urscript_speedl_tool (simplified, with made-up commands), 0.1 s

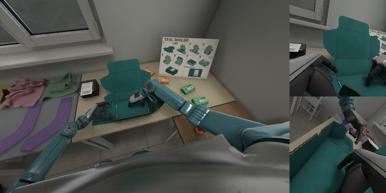R -60 601 332, -1 100 0, -100 -1 -8, 53, tips 16 -1 124, 15 91 125, 6 44 65. L -227 561 280, 78 57 26, 22 14 -97, 50, tips 14 -2 124, 15 -90 126, 7 -44 74. Base. Head -13 56. Camera 617, 0 82 57, 100 0 0

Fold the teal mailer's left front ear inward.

right: speedl(in_tool([0.000, 0.000, 0.000, 0.00, 0.00, 0.00]), a=5)
right: rq_move(152)
right: set_thumb([0.000, -0.009, 0.000])
right: set_index([0.000, 0.011, 0.001])
right: set_middle([0.000, 0.000, 0.011])
left: speedl(in_tool([0.054, -0.009, 0.111, 0.00, 0.00, 0.00]), a=5)
left: rq_move(126)
left: set_thumb([0.000, 0.000, 0.000])
left: set_index([0.000, 0.000, 0.000])
left: set_middle([0.000, 0.000, 0.000])
set_base([0.000, 0.000, 0.00])
set_head([0.00, 0.00])
